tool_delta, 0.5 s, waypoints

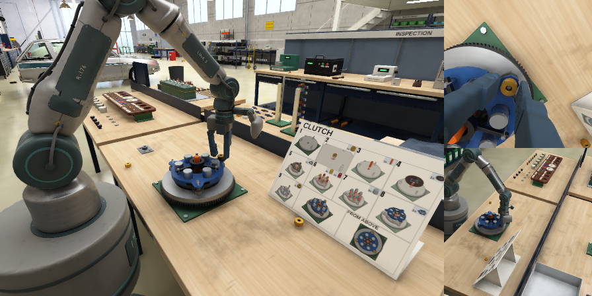R 6 386 768, 0 100 0, 95 0 -32, 30. Base. Camera 494, 0 42 91, 100 1 0

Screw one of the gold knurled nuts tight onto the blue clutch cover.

R514492501500501371500 B500500500
